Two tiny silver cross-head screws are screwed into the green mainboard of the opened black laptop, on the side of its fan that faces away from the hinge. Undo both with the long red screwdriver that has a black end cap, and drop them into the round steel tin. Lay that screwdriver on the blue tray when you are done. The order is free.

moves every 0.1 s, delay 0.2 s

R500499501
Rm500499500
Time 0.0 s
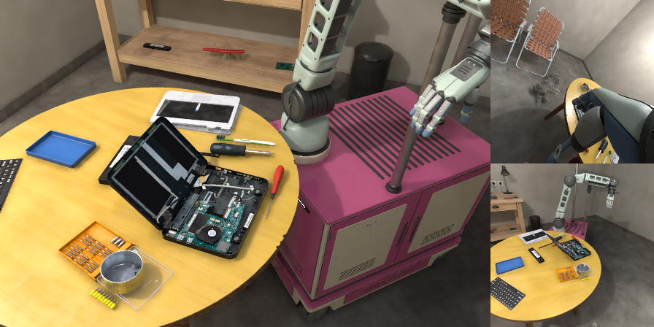C541 R593610405500600500409500459081t513490603i518589604m503590605r489590602l476588586e566563510

Ri498500500m500484499r500491501l500498501
Ri496500500m500463488r500464495l502480506
Ri496500500m501452468r502446473l505455497
Ri497500500m502463463r502455456l506448474
Rm502483472l504465460
hold
Rm500498494l500499486
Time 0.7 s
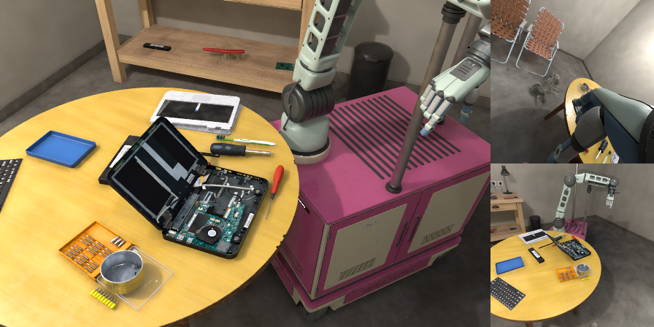C541 R593610406500600500409500459063t513490603i514589604m504541578r491537579l480545584e566563510

Rm500500496r500500498l501500498
Rr500500498l501500498
R497501501
R492503501500501499500m500500499r500500498
R485505502501503499500l500500499
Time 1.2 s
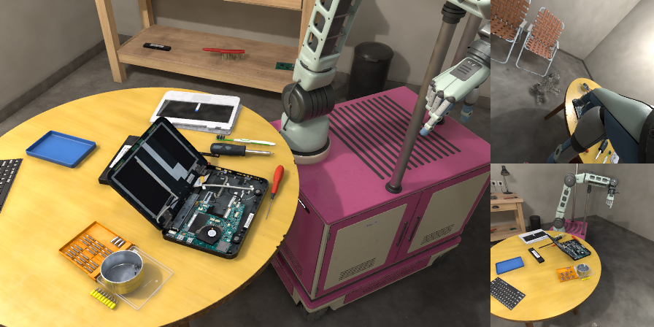C541 R593610405500600500409500459061t513489603i513589604m505537563r491533559l482532552e566563510

R479508504501504499500
R474510505501504498500r500501499
R469512507501505497500
R466514509502506497500
R462516511502507497500
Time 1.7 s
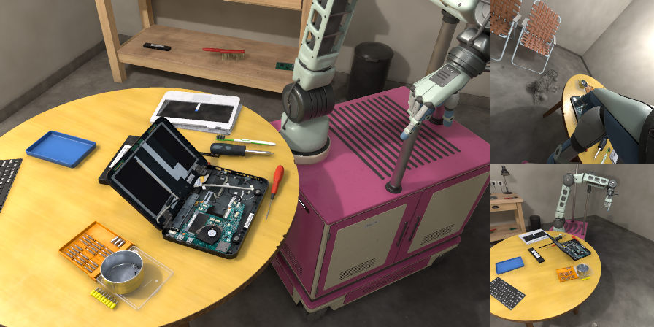C541 R584614407502600501407503464061t513489603i513589604m505537562r491533557l482532550e563562513

R460518514502508497500
R459519517501509496500
R459521521501509496500
R458522525501510496500
R459523527501511496500e495498520
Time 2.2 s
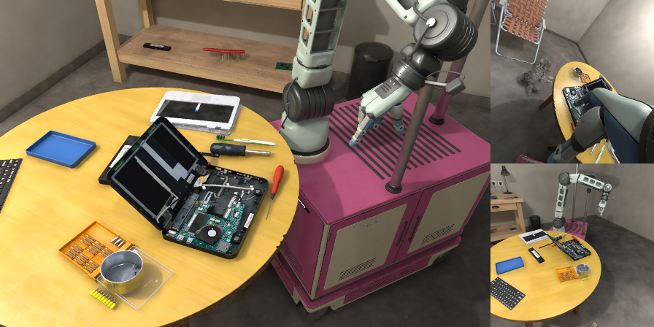C541 R563624413509600504403510477061t513489603i513589604m505537562r492534556l482532550e557561520

R462522528501511496500e500499520
R458527535501512496500e503499523
R459528540501513496500e505500525
R467525537501512497500e507500521
R475521532500510497500e507501517
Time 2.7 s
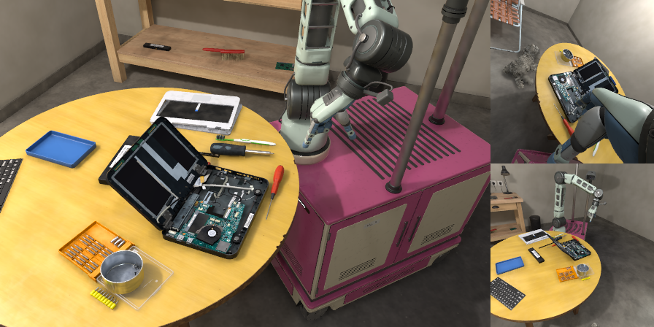C541 R543636427517598503402518495061t513489603i513589604m505537562r492534556l482532550e554560531

R477521532500510497500e509501516
R481519531500510498500e510501513
R484518528500509498500e510501511
R487516525500508498500e510501509
R490514523501507499500e509501507
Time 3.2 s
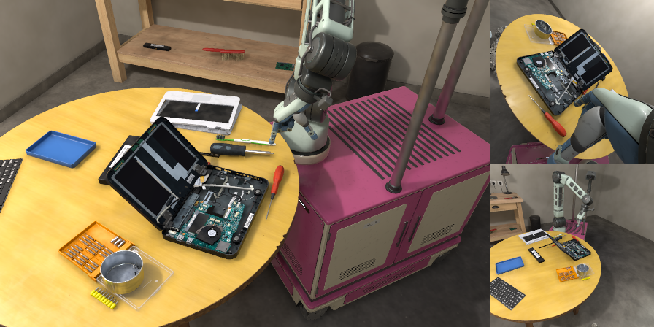C541 R528648445523597499404523516061t513489603i513589604m505537562r492534556l482532550e559560541

R493511519500506499500e508501506
R495508514500505499500e506501504
R496505510500503500500e505501502
R498503506500502500500
hold
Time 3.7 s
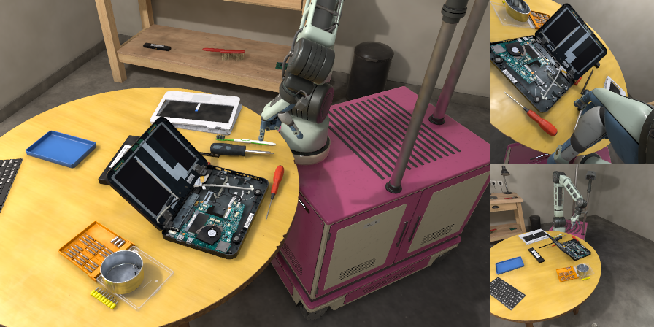C541 R523656456526596496407526527061t513489603i513589604m505537562r492534556l482532550e563561545

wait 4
R501499500
hold
hold
R501504501t500508501i500492501
R501511501501499500500t500512501i500489501
R501518501502499500500t500513501i500487501
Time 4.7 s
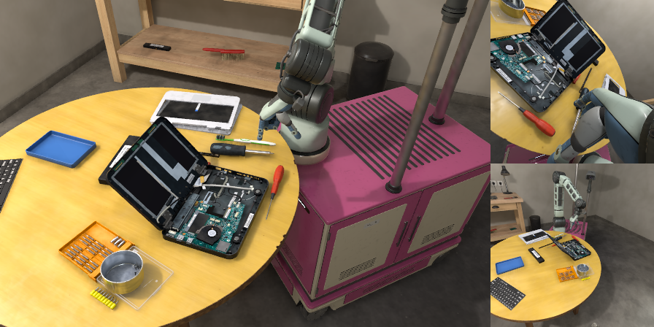C541 R522657458526596496408526529061t513489603i513589604m505537562r492534556l482532550e564561545

R501522502502499500500t500512500i500487500
R501523502502499500500t500512500i500487500
R501523502502499499500t500513500i500488500
R501523501501498499500t500513499i500489499m500500499r500500499l500501499
R501524501501498500500t500501500i500498500m500499500l500501500
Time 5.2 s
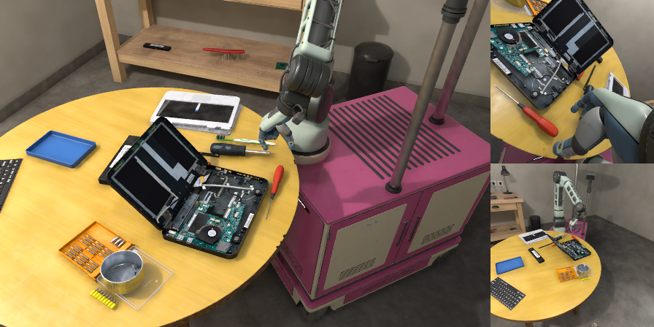C541 R523666458526596499408525528034t513507605i513570605m505537562r492534556l482532550e561561540

R501524501502499500500t500501500i500499500m500500501
R501522501502499499500t501510498i501488498m500500499r500500499l500500499
R501518501t502527492i503472491m500500497r500500497l500500498
R501512501501499500500t500506499i500495499m500500499r501500500l500499500
R501506501t499491502i499512503m500500501r500500501l500500501
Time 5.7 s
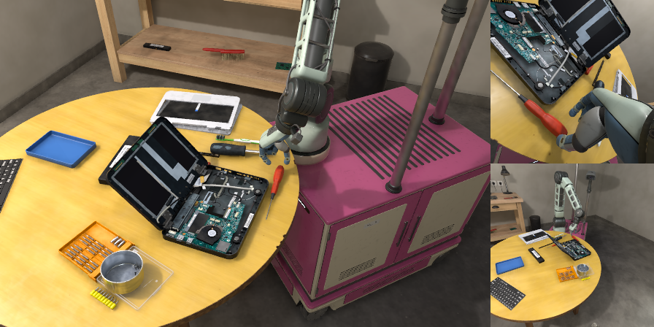C541 R523679459528596503407526527020t513516604i513560605m505536562r492534555l482533550e556560531

Ri498519505
hold
hold
hold
hold
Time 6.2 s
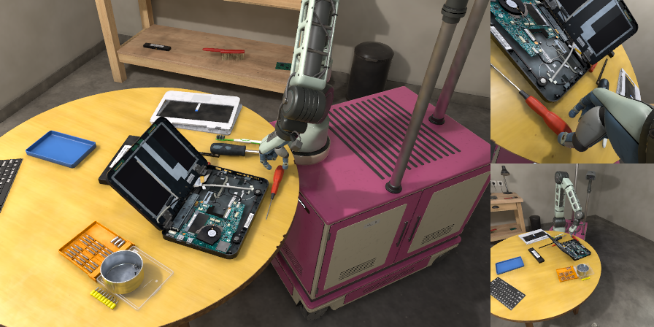C541 R523683459528596504407526526019t512517604i513561605m505537562r492534555l482533550e554560528

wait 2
R501500500
R503501500
R504502500
R504502500
R504502500
R505503499
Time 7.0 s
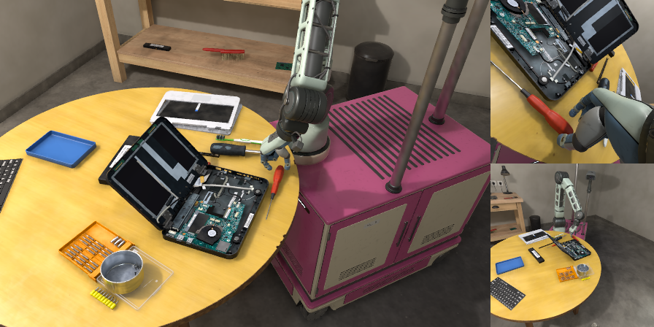C541 R524684459528596504407526526021t512516605i513562605m505537562r492534555l482533550e554560528

R504503499
R502503500
R500503501
R500504500
R500504500
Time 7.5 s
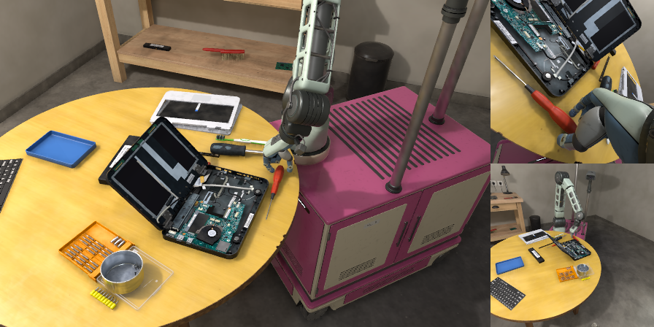C541 R525686459528596504407526526021t512516605i513562605m505537562r492534555l482533550e553560526

R501504501
R501504501
R501504500
R501499500
hold
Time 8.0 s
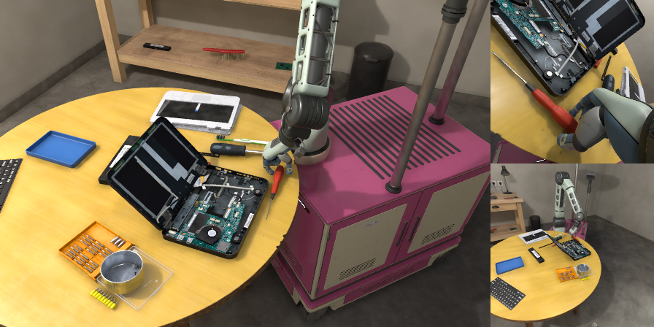C541 R525688459527596504407526526021t512516605i513562605m505537562r492534555l482533550e552560524

Ri500501500
hold
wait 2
Rt500506500i500496500
hold
Ri500495500
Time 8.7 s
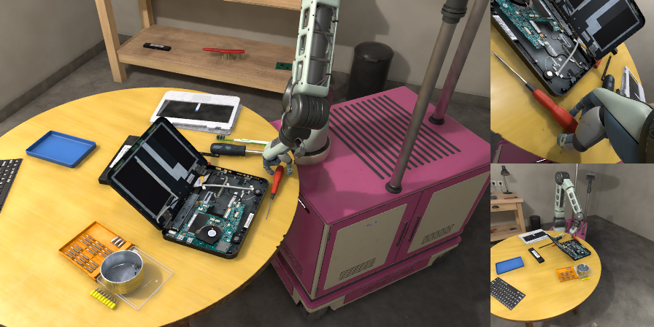C541 R525688459528596504407526526021t512516605i513562605m505537562r492534555l482533550e552560524

Rt500505500i500495500
Rt500505500i500495500
Ri500495500
Rt500501500i500499500
Rt500501499i500498499m500500499r500500499l501500499
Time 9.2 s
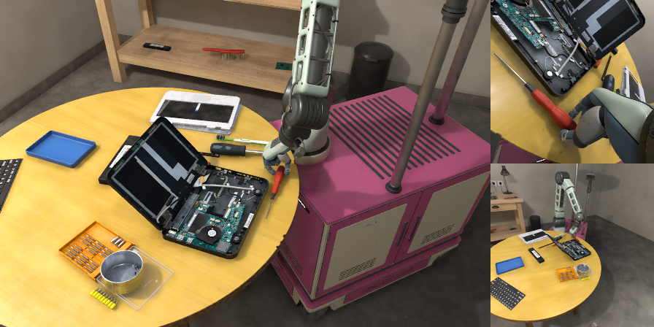C541 R525688459528596504407526526011t513523605i513557605m505537562r492534555l482533550e552560524

hold
Rt500504499i500496499r500500498
Rm500500499l500500499
hold
Rm500500499
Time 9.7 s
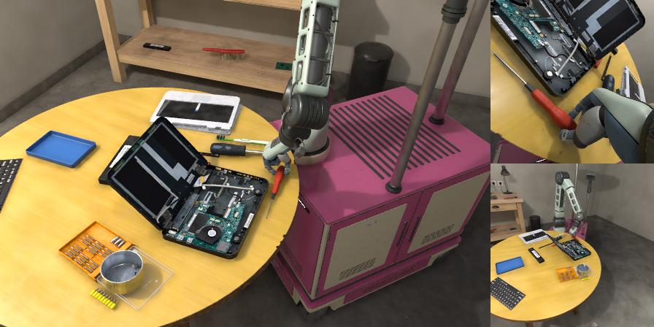C541 R525688459528596504407526526011t512523604i513556605m505537561r492534554l482533549e552560524

Rt500503500i500497500
Rm500500499r500500499
hold
hold
Rm500500499
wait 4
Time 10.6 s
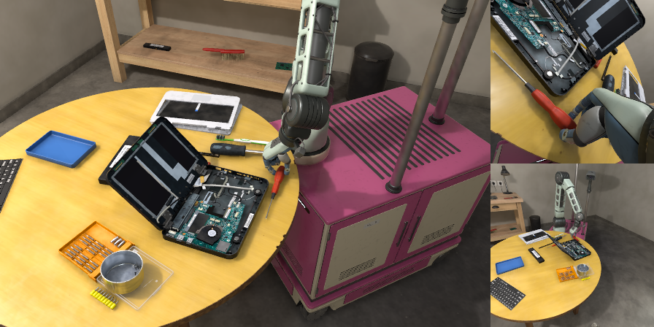C541 R525688459528596504407526526010t512523605i512556606m505537559r492534553l482533548e552560524

hold
R500492499498500503500m499498497r500498497l500499498
R500484498495500506500
R501477496493500509500m499498497
R501472495491500511500m500499497
R500471493489500511500r500500499l501500499
R500472492487500512500
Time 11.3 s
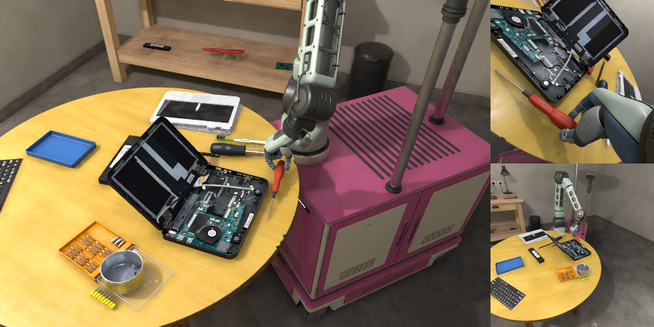C541 R525680457518598496405518524009t512523605i512556606m505535556r492532550l482532546e556560531

R500475491486501512500
R499476489485502511500
R498479488484502510500
R498481488484501509500
R498483487483501507500
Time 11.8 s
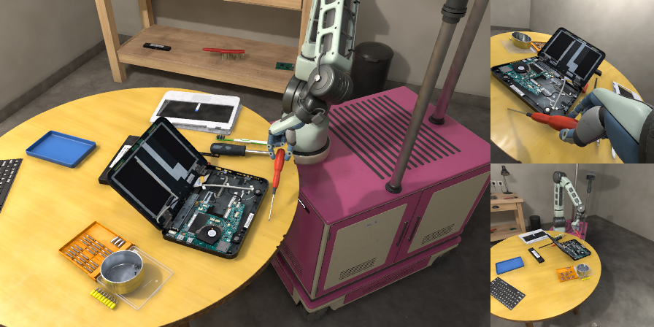C541 R524667451497596471403504523009t512524605i512556606m505534554r492532549l482532545e565561544

R497484487483501506500
R498488489486500505500
R499491492490500503500
R499495496494500501500
hold
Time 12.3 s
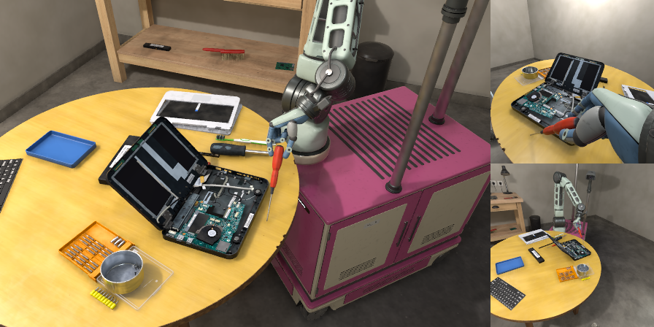C541 R522659444486583446403500524009t512524605i512556606m505534554r492532549l482532545e572563550

hold
Rt501508499i503496499
Rt502516497i503493499
Rt502515497
Rt502513497i501492499
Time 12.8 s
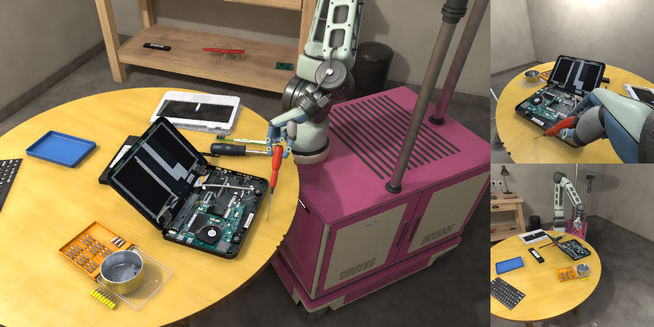C541 R521658443486581443403500524008t512525605i514556606m505534554r492532549l482532545e573563550

Rt501509498i500489498
hold
hold
hold
hold
